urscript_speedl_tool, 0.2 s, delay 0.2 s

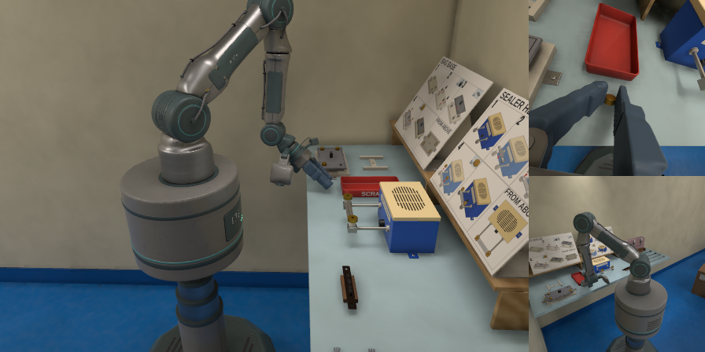R 183 613 1197, 70 68 -23, -23 -8 -97, 16. Base. Camera 644, -2 43 90, 100 5 0

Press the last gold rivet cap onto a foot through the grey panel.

speedl(in_tool([-0.007, 0.001, 0.004, -0.04, 0.46, 0.12]), a=5)
rq_move(223)
set_base([0.000, 0.000, 0.00])
